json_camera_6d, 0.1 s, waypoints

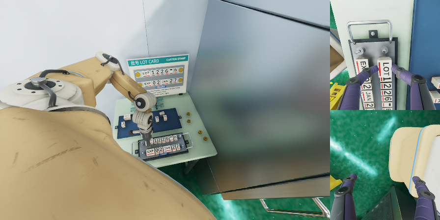R 211 817 524, 0 64 77, -73 -53 44, 126, tips 0 -74 146, 0 74 147. L -94 182 650, 0 64 77, -18 -75 63, 27, tips 0 22 146, 0 -22 146. Base. Head 43 50. Camera 1521, 0 -64 -77
{"right": {"position": [0.211, 0.817, 0.524], "rotation": [-0.684, 0.562, -0.465, -0.729, -0.526, 0.437], "gripper": 0.126, "thumb": [0.000, -0.074, 0.146], "index": [0.000, 0.074, 0.147]}, "left": {"position": [-0.094, 0.182, 0.650], "rotation": [-0.983, 0.140, -0.120, -0.184, -0.755, 0.629], "gripper": 0.027, "thumb": [0.000, 0.022, 0.146], "index": [0.000, -0.022, 0.146]}, "base": [0.000, 0.000, 0.000], "head": [0.754, 0.880]}

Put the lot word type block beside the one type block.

{"right": {"position": [0.211, 0.817, 0.524], "rotation": [-0.684, 0.562, -0.464, -0.729, -0.527, 0.437], "gripper": 0.126, "thumb": [0.000, -0.074, 0.146], "index": [0.000, 0.074, 0.147]}, "left": {"position": [-0.093, 0.185, 0.654], "rotation": [-0.981, 0.149, -0.122, -0.193, -0.760, 0.621], "gripper": 0.012, "thumb": [0.000, 0.010, 0.141], "index": [0.000, -0.005, 0.140]}, "base": [0.000, 0.000, 0.000], "head": [0.746, 0.878]}
